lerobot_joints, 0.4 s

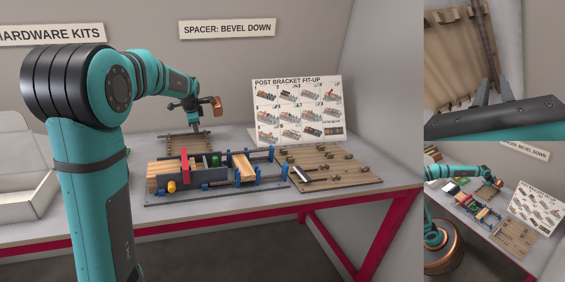R joints -34 6 105 -1 46 72, 659 400 53, 32 21 -92, 55 76 36, 23. Camera 40 -315 510, 62 62 -49, 70 -72 -2
{"j1.pos": -33.9, "j2.pos": 5.6, "j3.pos": 105.4, "j4.pos": -0.6, "j5.pos": 46.3, "j6.pos": 71.6, "grip.pos": 21}

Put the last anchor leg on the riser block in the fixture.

{"j1.pos": -33.7, "j2.pos": 7.6, "j3.pos": 106.3, "j4.pos": 0.3, "j5.pos": 43.3, "j6.pos": 70.5, "grip.pos": 21}
